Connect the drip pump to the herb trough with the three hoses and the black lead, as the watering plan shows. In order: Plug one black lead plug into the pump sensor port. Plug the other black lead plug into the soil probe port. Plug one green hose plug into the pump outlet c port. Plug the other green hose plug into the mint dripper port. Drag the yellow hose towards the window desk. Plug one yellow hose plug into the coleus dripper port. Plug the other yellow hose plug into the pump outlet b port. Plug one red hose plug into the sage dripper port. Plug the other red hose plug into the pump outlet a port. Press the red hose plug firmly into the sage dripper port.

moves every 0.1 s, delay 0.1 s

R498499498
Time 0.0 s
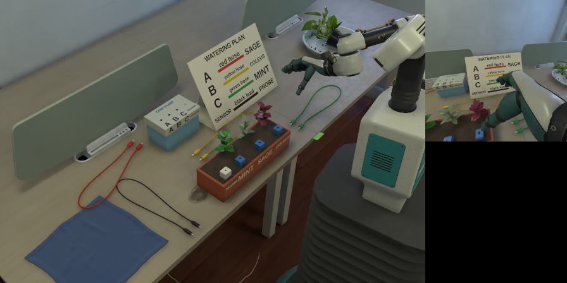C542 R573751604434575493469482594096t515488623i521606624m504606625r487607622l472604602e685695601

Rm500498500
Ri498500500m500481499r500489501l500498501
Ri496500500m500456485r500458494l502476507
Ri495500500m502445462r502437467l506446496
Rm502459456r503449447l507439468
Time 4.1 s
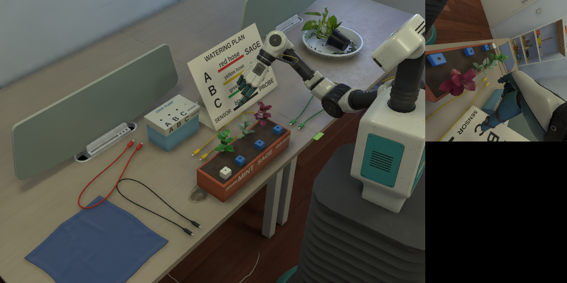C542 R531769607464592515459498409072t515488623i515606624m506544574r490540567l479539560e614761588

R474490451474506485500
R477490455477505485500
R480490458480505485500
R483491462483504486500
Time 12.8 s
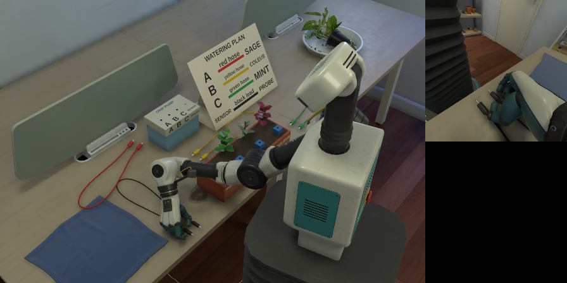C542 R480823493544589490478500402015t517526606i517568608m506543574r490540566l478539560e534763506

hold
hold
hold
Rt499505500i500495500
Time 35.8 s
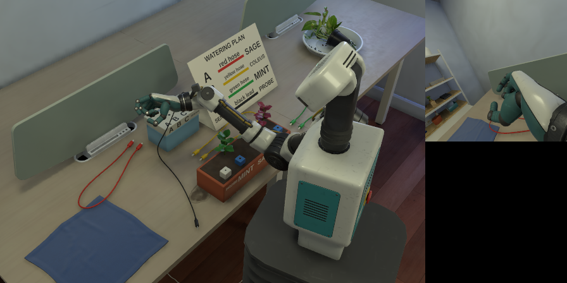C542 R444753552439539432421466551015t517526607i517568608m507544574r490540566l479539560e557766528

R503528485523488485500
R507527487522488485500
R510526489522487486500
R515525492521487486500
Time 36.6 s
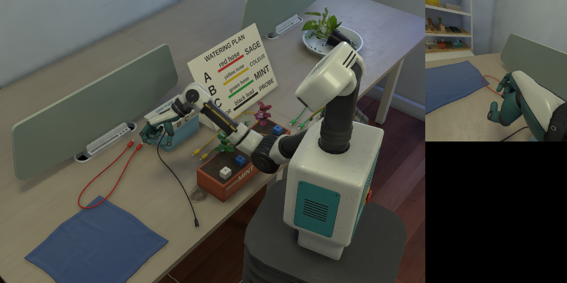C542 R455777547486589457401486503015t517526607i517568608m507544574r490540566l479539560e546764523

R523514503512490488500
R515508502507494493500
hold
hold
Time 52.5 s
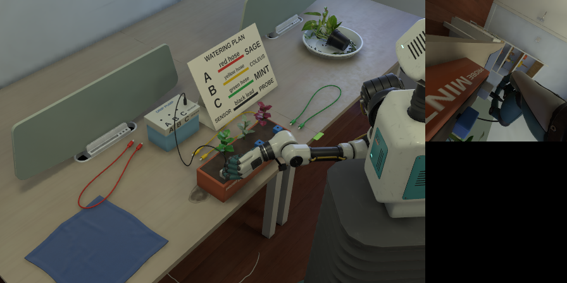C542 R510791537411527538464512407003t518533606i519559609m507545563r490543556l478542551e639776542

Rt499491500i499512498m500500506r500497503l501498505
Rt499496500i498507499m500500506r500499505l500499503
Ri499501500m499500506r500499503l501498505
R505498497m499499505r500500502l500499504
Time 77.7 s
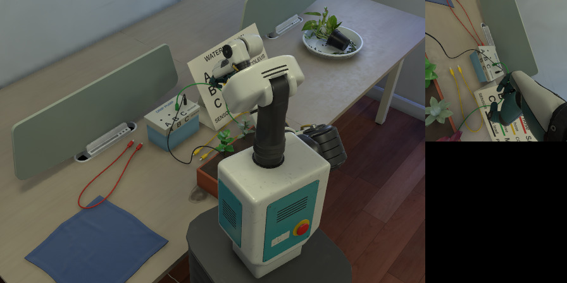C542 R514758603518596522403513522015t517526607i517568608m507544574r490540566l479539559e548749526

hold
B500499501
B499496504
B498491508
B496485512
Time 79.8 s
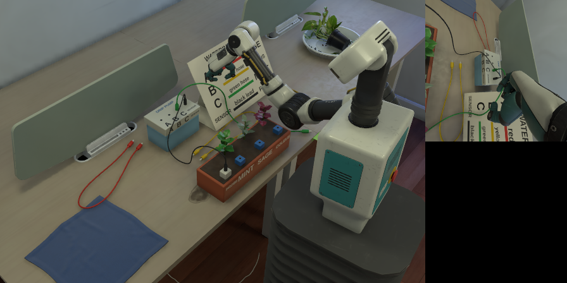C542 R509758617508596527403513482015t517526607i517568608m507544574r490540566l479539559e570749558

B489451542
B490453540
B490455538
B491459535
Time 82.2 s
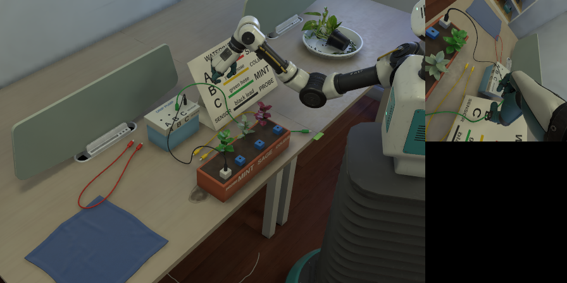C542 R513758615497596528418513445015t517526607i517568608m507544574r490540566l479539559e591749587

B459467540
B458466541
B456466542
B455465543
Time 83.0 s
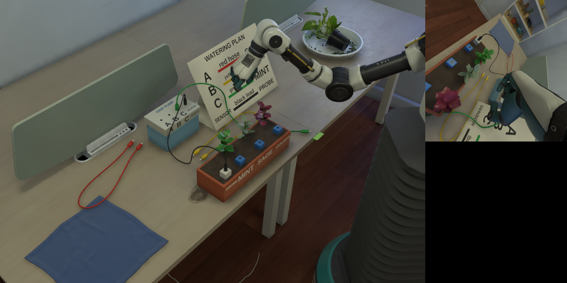C542 R531758604490596527433513427015t517526607i517568608m507544574r490540566l479539559e613749595

B458467541
B460469538
B463471536
B465472534
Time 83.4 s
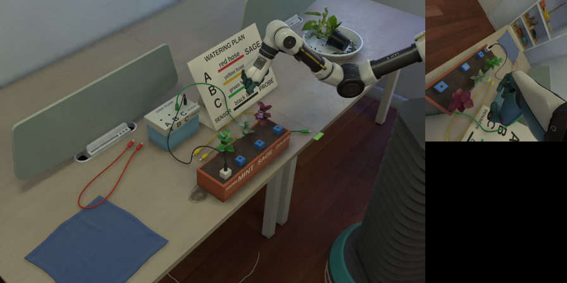C542 R540758600487596525442513420015t517526607i517568608m507544574r490540566l479539559e623748600

B468475531
B470477528
B474480524
B477482521
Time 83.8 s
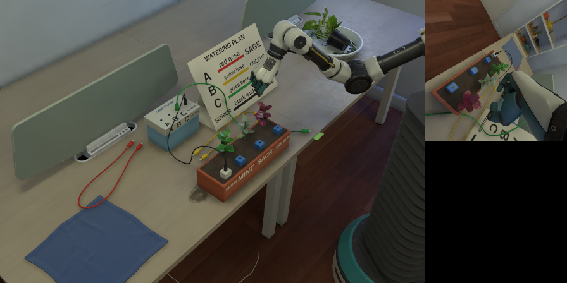C542 R547758598485596524449513415015t517526607i517568608m507544574r490540566l479539559e630748605

B481486518
B486489514
B490492510
B494496505
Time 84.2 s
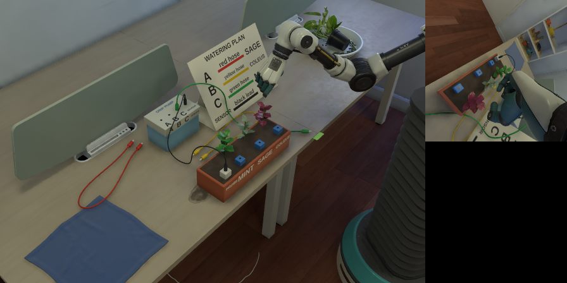C542 R551757597484596523453513413015t517526607i517568608m507544574r490540566l479539559e634748609

hold
hold
hold
hold
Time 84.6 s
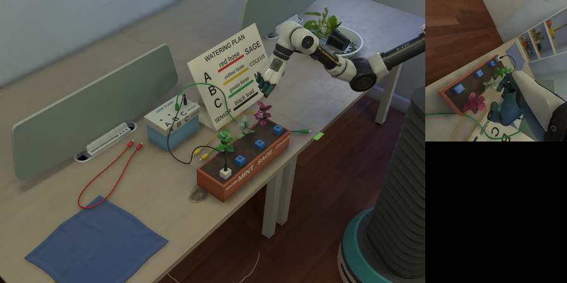C542 R552758597484596523453513413015t517526607i517568608m507544574r490540566l479539559e635748610

hold
hold
hold
hold
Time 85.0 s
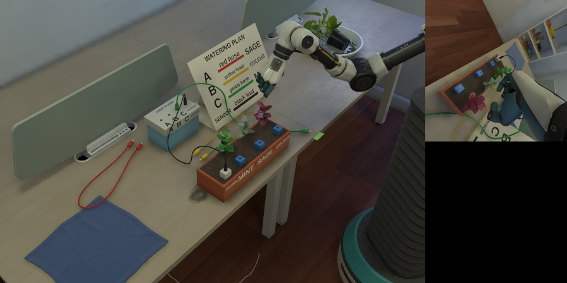C542 R552758597484596523453513413015t517526607i517568608m507544574r490540566l479539559e635749610

R504507502499498497500
R508516508498496494500
R516522519495494491500
R523522528494492490500
R530525538494491488500
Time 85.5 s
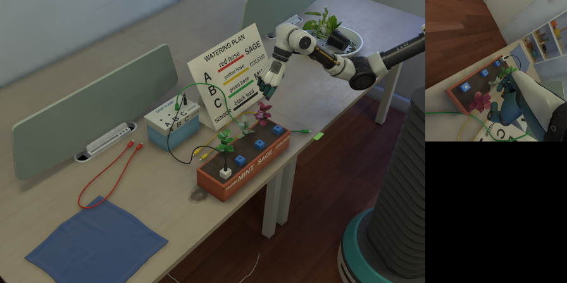C542 R555763600490597520458514410015t517526607i517568608m507544574r490540566l479539559e636750615

R533529542495491485500
R530536542495493483500
R526542538494495481500
R522549530492497480500
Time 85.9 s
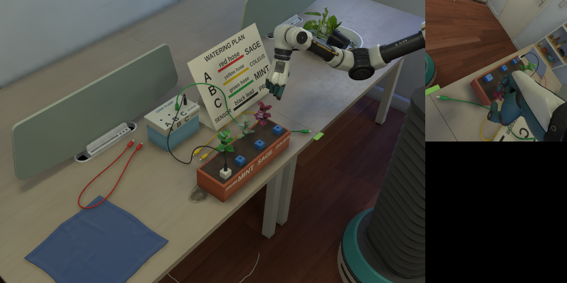C542 R567775616506599512472514405015t517526607i517568608m507544574r490540566l479539559e641752633

R520550520490500481500
R521552506488502482500
R523551495488503484500
R524546487490502488500
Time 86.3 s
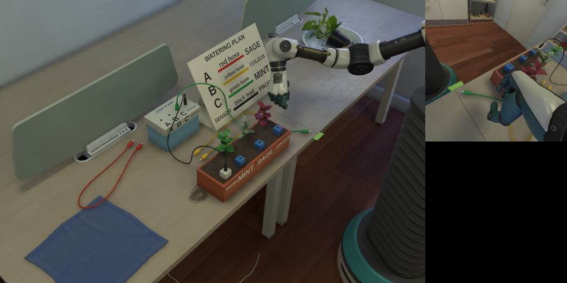C542 R576796624532595499476508403015t517526607i517568608m507544574r490540566l479539559e642750637

R523540486493502492500
R519528490497501496500
R515519493
R508508496500500500500
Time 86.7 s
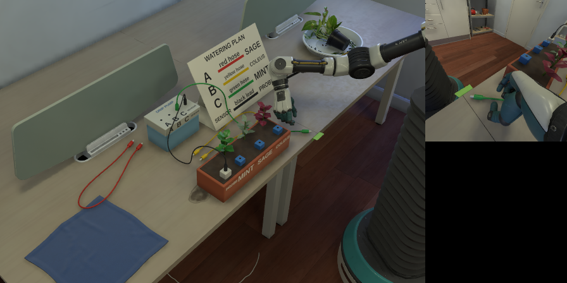C542 R584812619544589488474500404015t517526607i517568608m507544574r490540566l479539559e643753634

R504502498
hold
hold
R510503497
R518509494
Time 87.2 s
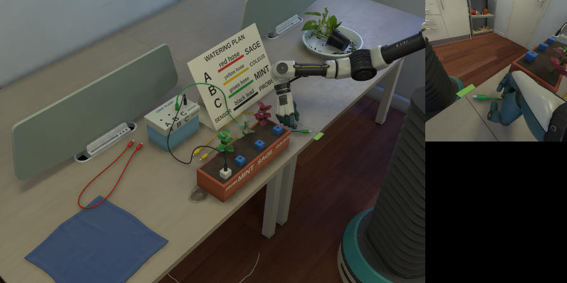C542 R586815618544589488474500404015t517526607i517568608m507544574r490540566l479539559e644754634

R524513492
R522511492
R517513494499501500500
R509514497
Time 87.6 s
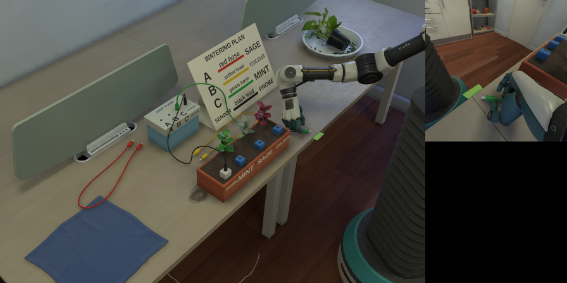C542 R593819616544589489474501403015t517526607i517568608m507544574r490540566l479539559e653761637

R503513499
R501509499
hold
hold
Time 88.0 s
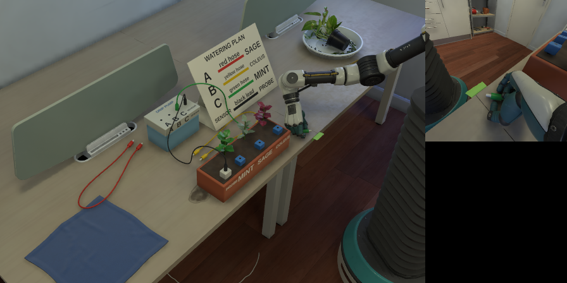C542 R595824615544589487473500404015t518526606i517568608m507544574r490540566l479539559e654762636

Rm499500500
hold
Rt498501500
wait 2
Rt499505501i500496501
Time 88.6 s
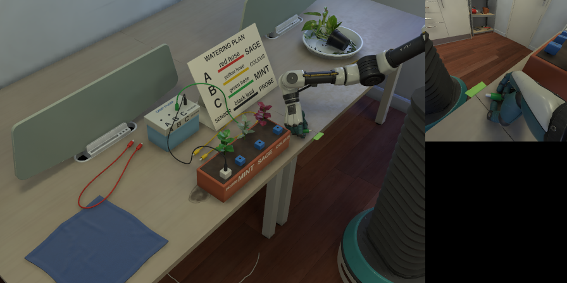C542 R595824615544589487473500404015t518526606i517568607m506544574r490540566l479539559e654762636

hold
Ri500495500
Rt499503500i500495500
Ri500495500
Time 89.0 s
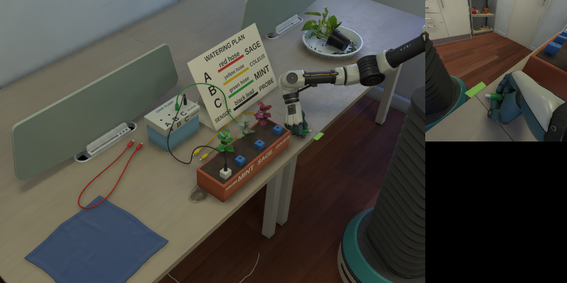C542 R595824615544589487473500404009t518530607i518564608m506544574r490540566l479539559e653762636

R502502499i501495500
Rt499503500i500495500
Ri500495500
Rt499500500i500499500
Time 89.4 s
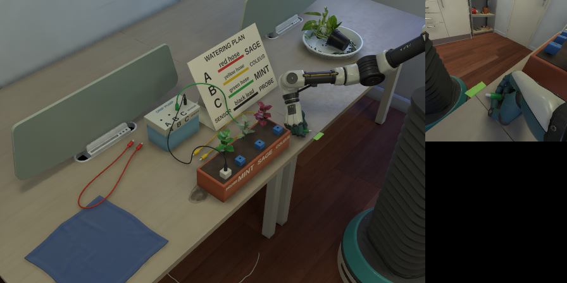C542 R595824615544589487473500404005t518532606i518559608m506543574r490540566l479539559e653762636

Rt500505498i501495498m500500499r500500499l500500499
Rt500511495i502490495m501500497r500500497l501500497
Rt501514493i503487493
R502499500i502487493m500500497r500500497l501501497
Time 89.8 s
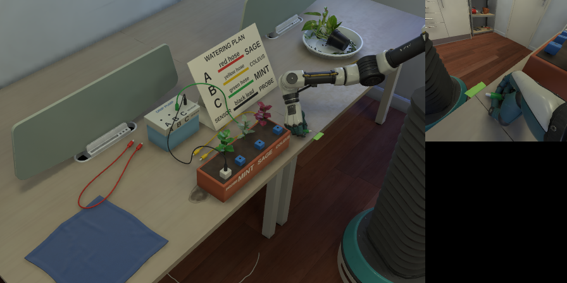C542 R595825615544589487473500404003t519533605i519558607m506543572r490540564l479539558e653762636

R502490500t500513494m500500497r500500497l501501497
R501478500i494490495m500500497
R497463502501500502500t501511495i493492496m500500497r500500497l500500498
R491454505501501504500t502507497i495493497m500500497r500500497l500500498
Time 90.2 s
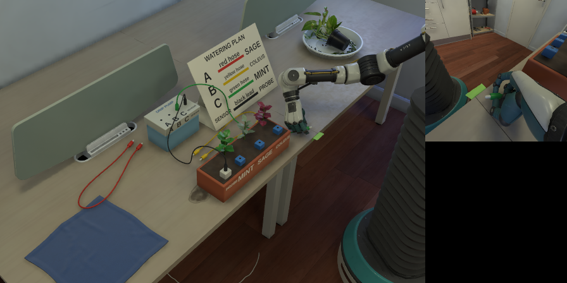C542 R595820615544589488473500404001t516534606i522558608m506544568r490540561l479540554e655762637

R481447511503501508500t502506498i501493497m500500497l500500498
R471444515504502512500t501507497i502491496m500500497r500501498l500501498
R464443515505501517500t500506497i501492496r500501498
R461446512505501520500m500501498
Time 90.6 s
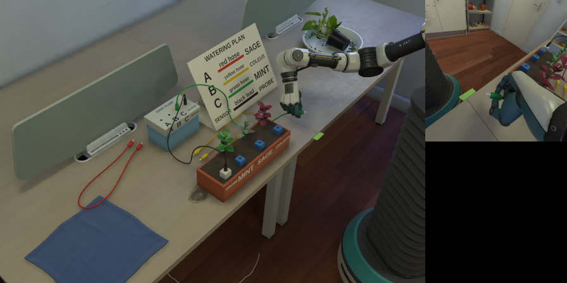C542 R586800620532594491471501404002t518534606i519558608m506544564r490541558l479540552e654758645

R458448507505501522500i501493496r499501499l500501499
R456449502505501523500m500501499
R455451494504500525500
R454455486503499526500t501507497i501492496r500502499
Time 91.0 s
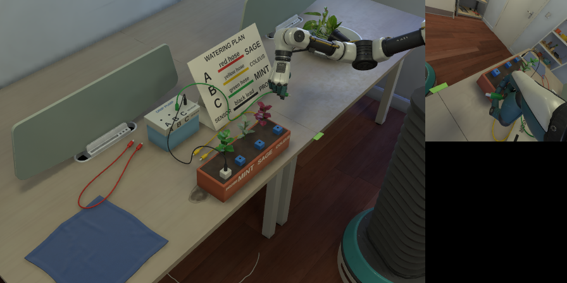C542 R567781623503600497470498405003t517534606i519558608m506545563r490541557l478541551e648752647

R455461476501499526500
R456466467500498525500t501509496i501491495
R458473458500497524500t501510495i502490494
R461478450500497524500t501512494i502488493
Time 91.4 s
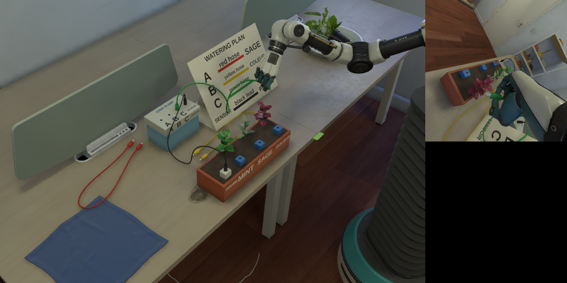C542 R548766613469595498474490404003t518534606i518558608m506545563r490543556l478541551e641749638

R466486444500497522500t502513493i503487493
R470491441500496521500t502514492i503486492
R474496437500496520500t502514493
R478500435500497519500t501514493
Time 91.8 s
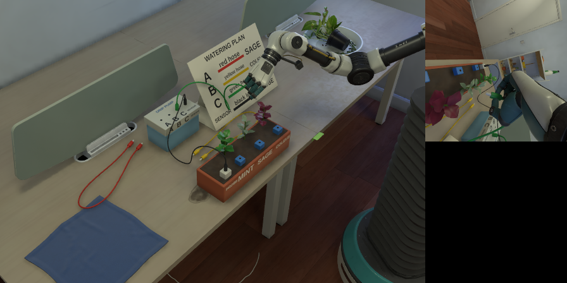C542 R533760592443582496483484403002t518534606i518558608m506545563r490543556l478541551e636749621

R482507434500497519500
R485512433501498519500
R489522435503499520500
R493530438505500520500
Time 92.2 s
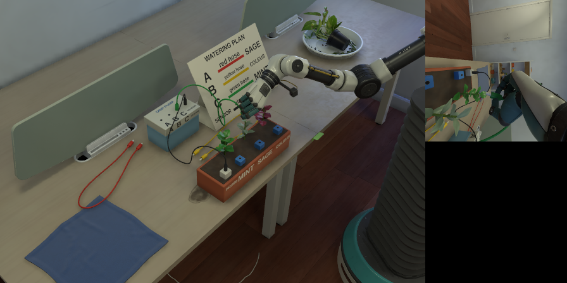C542 R524763567425566495491481402002t518534606i518558608m506545563r490543556l478541551e637751603

R497538453506501518500
R500541469506503515500
R502539485504503510500
R503533494503502506500
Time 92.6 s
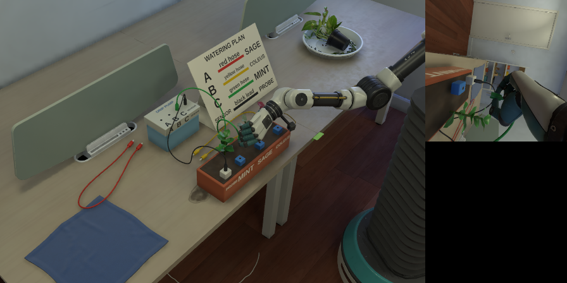C542 R522777550412548501492487401002t518534606i518558608m506545563r490543556l478541551e642753589

R502521500
R503514501501501501500t500510496i502490495
R503506500t500506498i501493497
hold
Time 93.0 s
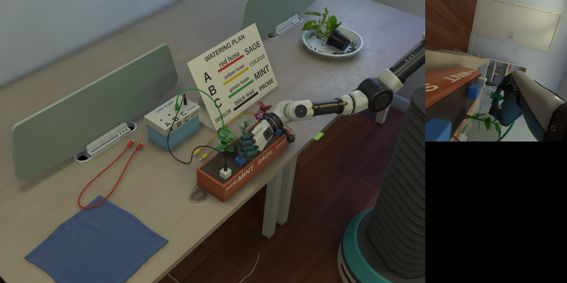C542 R522785550411545503491489401002t518534606i518558608m506545563r490543556l478541551e644754588

R502499499t500506497
hold
hold
hold
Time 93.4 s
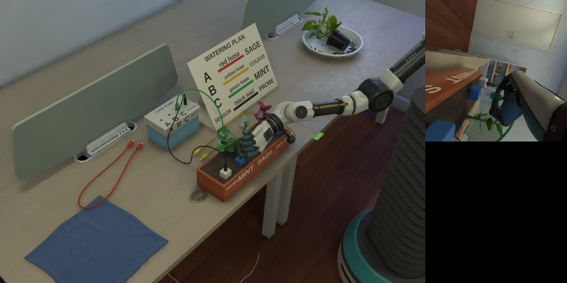C542 R522786550411545503491489401003t518533606i518558608m506545563r490543556l478541551e644755588

hold
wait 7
R502502500501500505500
R502506501501500509500
R503508501501500508500
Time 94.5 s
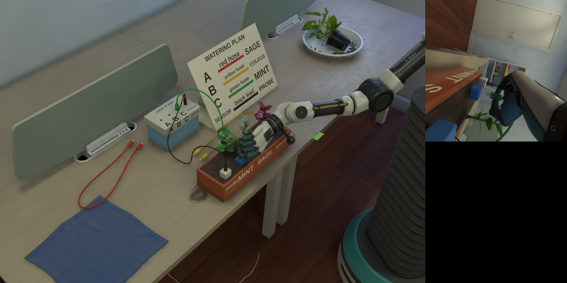C542 R522786550409541503491489401003t518533606i518558608m506545563r490543556l478541551e644755588

R502504500
R501503500
R501503500
hold
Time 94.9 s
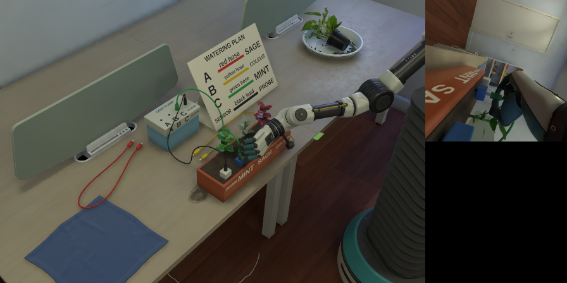C542 R522789551407537504492489401003t518533606i518558608m506545563r490543556l478541551e645756589

R502501499t500507497
Rt501509496i502491495
Rt501510495i502489494
Rt501511494i502488493
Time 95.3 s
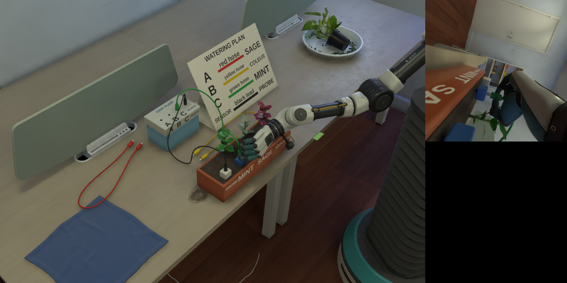C542 R522789550407536504492489401003t517534606i518558608m506545563r490543556l478541551e645756589

R502499500t502513493i503486492
R501495500t502514493i503486491
R501494500500500502500
R502494499500500505500t501512494i502488493
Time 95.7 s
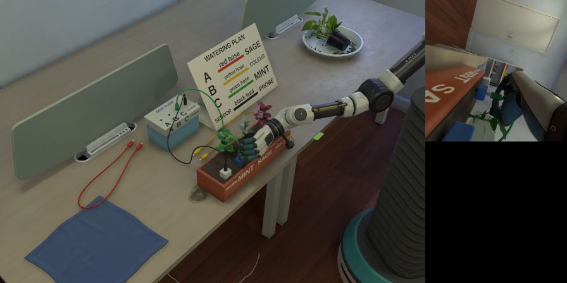C542 R522788551407537504492489401002t517534606i519558608m506545563r490543556l478541551e645756589

R503497499501500506500t501507497i501492496
R502500500t500506498i501493497
R502502500
R501503500t500506497
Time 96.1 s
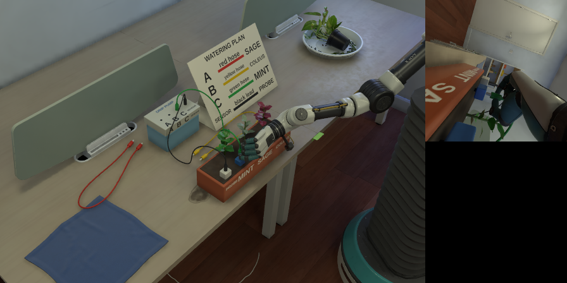C542 R522788551405531504492489401003t517534607i518558608m506545563r490543556l478541551e646757589

R501502499
Rt501507496i502492495
R502500500500500500500t501506497i502493496
R502500500t501508496i502491495
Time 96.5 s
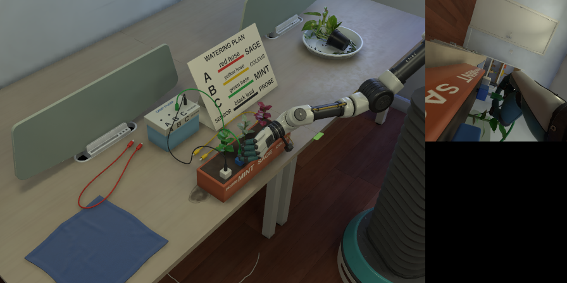C542 R522789551405531504492489401003t517534606i518558608m506545563r490543556l478541551e645757590

Rt501509496i502490495
Rt501511495i502489494
Rt501514492i502486491
R502504501t502520488i502480486
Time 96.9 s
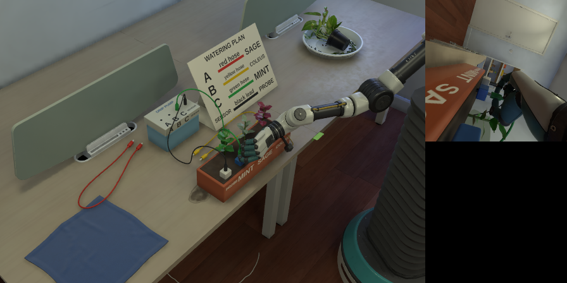C542 R522789551405531504492489401002t518534606i521558609m506545563r490543556l478541551e645757590

R503508502t502521487i502479485
R503510503t504521487i504478484
R503512503
R502512503t504520488
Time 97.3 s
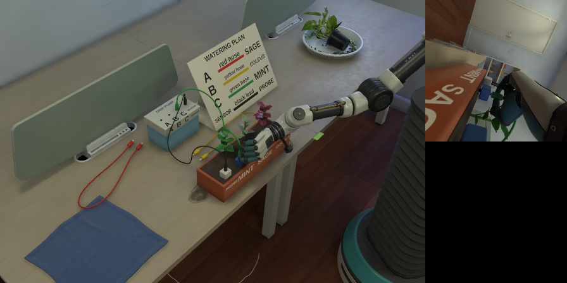C542 R522791551405530504492488401001t517536605i518558608m506545563r490543556l478541551e645756590

R503513502i505478485
R503513503
R503513504
hold
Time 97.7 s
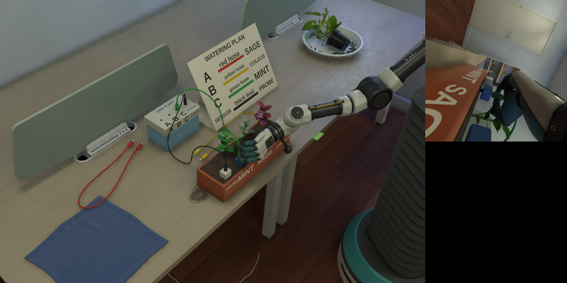C542 R522791551405530504492488401000t516536604i518559608m506545563r490543556l478541551e643755591

hold
hold
hold
hold
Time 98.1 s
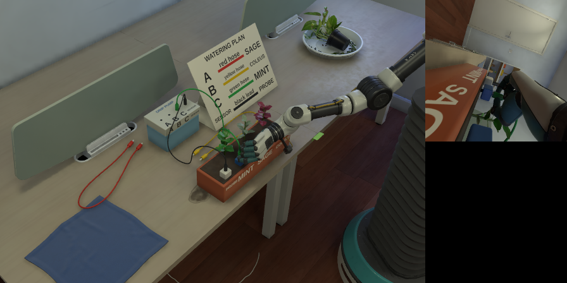C542 R522791551405530504492488401000t515537604i518559608m506545563r490543556l478541551e643755591

R502505502t505518491i505479487
R502499500t502508496i502489495
R502497499503500499500t500499500i500499500
R502496498504500500500t500497501i500502500
R502495498505500501500t500496501i500504499
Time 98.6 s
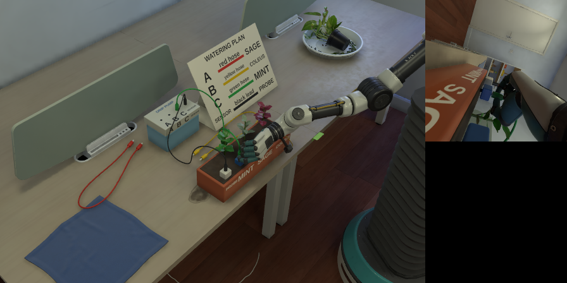C542 R522791551405532504492489401002t516536604i518560609m506545563r490543556l478541551e644756590

R502494497505500501500t499490502i499510499m500499504r500499502l500498502
R503493496505500500500t500489502i499510499m500499506r500498506l500498505
R503493496504500500500t501493501i499505499m500500506r500499504l500499504
R503495497503500500500t502499500m500500506r500497504l501500502
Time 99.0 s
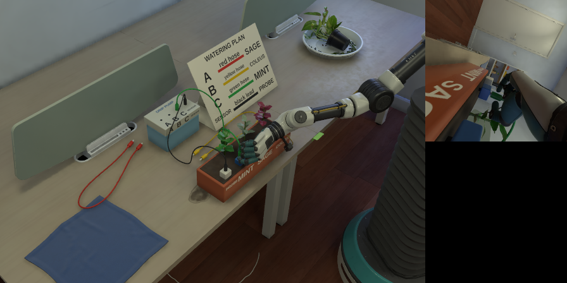C542 R522790551405531506492496400015t515526606i517569608m506544566r490542558l478540553e645756588

Ri500499500m500500505r500498504l501500504
Rm500500504
Rl500499504
Rm500500501r500501502l500500502
